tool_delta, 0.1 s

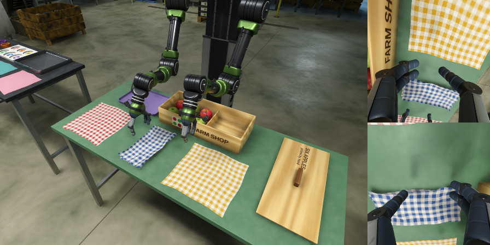R -222 715 827, 0 100 2, 53 -2 85, 84, tips 0 -51 146, 12 51 147, -12 49 147. L 19 659 705, 0 100 0, -38 0 -93, 39, tips 0 29 145, 12 -27 146, -12 -27 146. Base. Camera 772, 0 64 77, 100 0 0

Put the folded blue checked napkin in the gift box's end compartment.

R494494502500500500481t500511500i500489500m500488500 L487504506500500502504t500502500i500497500m500497500 B500500500
